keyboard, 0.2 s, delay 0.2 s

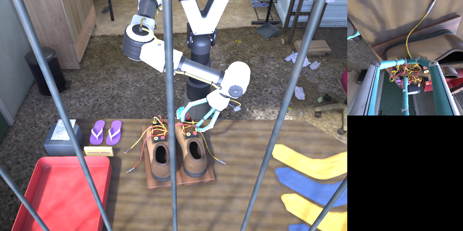R 75 927 827, -46 89 -1, -58 -31 -75, 39, tips 0 -8 199, 8 6 198, -52 30 199. Base. Camera 1835, -1 72 69, 100 2 0

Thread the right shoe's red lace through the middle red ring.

> d4 s1 x15
